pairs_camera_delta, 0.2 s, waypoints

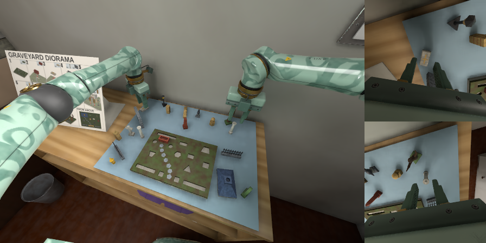R 207 -12 521, -1 67 74, 94 26 -22, 33. L -191 -89 653, 0 67 74, 69 54 -49, 39. Base. Camera 1282, 0 -67 -74

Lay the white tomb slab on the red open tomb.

R: position x=+1 y=+0 z=+0 | L: position x=+0 y=+13 z=+15 rotation rx=+0.3 ry=+0.1 rz=+0.3 | base forward=+0 left=+0 turn_left=+0.0
